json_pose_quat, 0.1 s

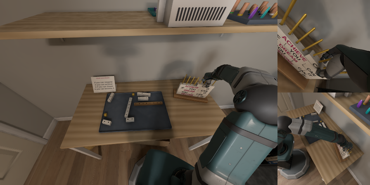R 722 -45 931, 9 -24 -97, 97 24 3, 33, tips 15 23 124, 24 71 125, 6 71 125. Base. Head 26 49. Camera 11 207 1437, 60 28 -75, 43 -90 0
{"arm": {"position": [0.722, -0.045, 0.931], "rotation": [0.112, 0.611, 0.781, -0.067], "gripper": 0.033, "thumb": [0.015, 0.023, 0.124], "index": [0.024, 0.071, 0.125], "middle": [0.006, 0.071, 0.125]}, "base": [0.000, 0.000, 0.000], "head": [0.445, 0.848]}

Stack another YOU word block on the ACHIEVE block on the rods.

{"arm": {"position": [0.722, -0.045, 0.964], "rotation": [0.112, 0.611, 0.781, -0.066], "gripper": 0.034, "thumb": [0.016, 0.022, 0.124], "index": [0.023, 0.071, 0.125], "middle": [0.006, 0.070, 0.125]}}
